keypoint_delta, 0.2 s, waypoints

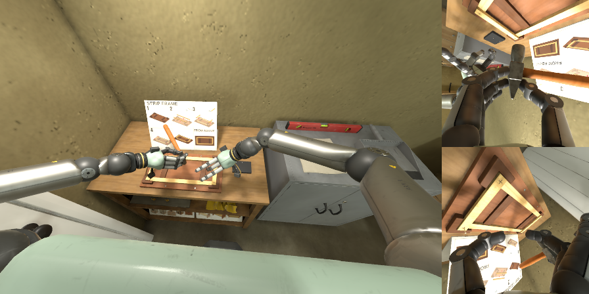R -44 629 370, -69 72 3, -52 -47 -71, 31, tips 0 -25 129, 23 103 129, 0 24 131, -23 103 129. L -184 542 382, 71 49 51, -62 8 78, 13, tips 0 13 144, 23 -18 145, 0 -18 145, -23 -31 147. Base. Head 5 52. Camera 765, 0 79 62, 100 0 0

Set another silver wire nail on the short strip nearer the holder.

R510511509494496500476470531t500500500i500499500m500500500r500499500 L500500500507498490491500510t500481491i500513495m500515495r500500500 B500500500
